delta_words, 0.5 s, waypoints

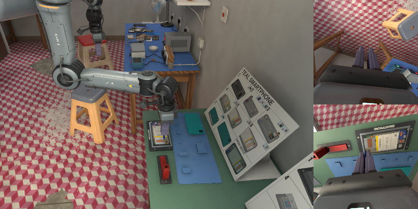R 49 635 705, 0 100 0, -14 0 99, 7. L -325 530 1259, 0 100 -1, -31 1 95, 15. Base. Camera 721, 2 58 82, 100 -3 0

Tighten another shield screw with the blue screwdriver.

R left 2 down 4 away 1 cw 28 tipleft 1 close 7 L left 1 B500500500
